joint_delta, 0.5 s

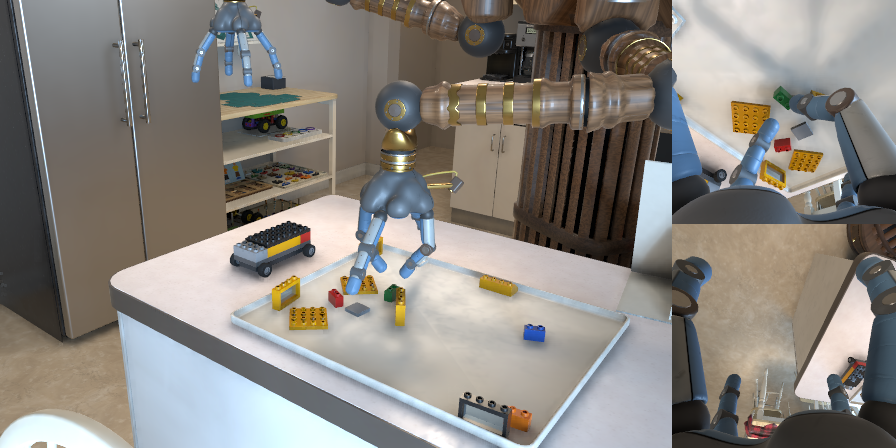R joints 50 105 -84 83 105 -97 -56, 751 -350 1233, 0 0 -100, 0 100 0, 195, tips 0 -110 179, 109 0 179, 0 109 179, -109 0 179. L joints 65 87 -96 104 85 -85 -13, 656 395 983, 0 0 -100, -61 80 0, 26, tips 0 23 179, 146 0 157, 0 -23 179, -146 0 157. Torso joints 355. Base. Camera 1128 1309 1439, -35 -87 -35, -93 37 1

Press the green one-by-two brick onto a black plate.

Rr500500500 L498471476489467517501501t500500500i500500500m500500500r500500500 B500500500
